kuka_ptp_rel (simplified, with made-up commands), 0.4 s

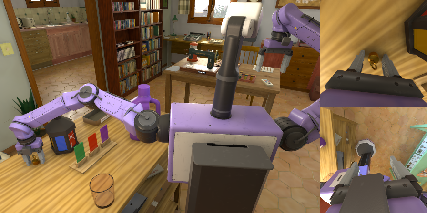R joints 170 51 57 100 27 -155 113, 336 -260 448, 0 0 -100, 0 -100 0, 94. L joints 114 56 -71 60 77 -77 114, 141 806 12, 0 0 -100, 31 -95 0, 51. Torso joints 808. Base. Camera -529 163 706, 88 6 -47, 7 -100 1

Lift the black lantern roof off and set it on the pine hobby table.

R: PTP_REL {A1 0.19, A2 0.43, A3 -0.23, A4 0.15, A5 0.03, A6 -0.24, A7 0.00}
L: PTP_REL {A1 7.66, A2 -4.52, A3 -8.98, A4 3.24, A5 0.72, A6 -5.34, A7 0.41}
